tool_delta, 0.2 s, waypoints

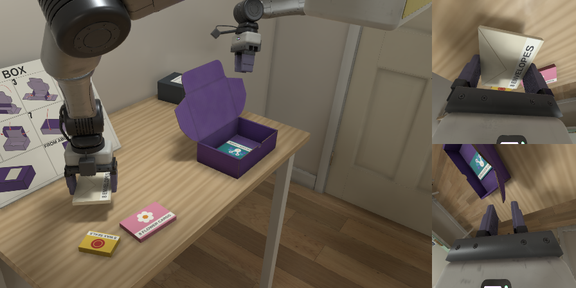R 106 408 1169, -3 90 -43, -44 37 82, 28. L -255 545 722, 0 100 0, 99 0 15, 80. Base. Camera 1408, 2 51 86, 100 -5 0

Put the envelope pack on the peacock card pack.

R500500500500500500500 L515567490500500474498
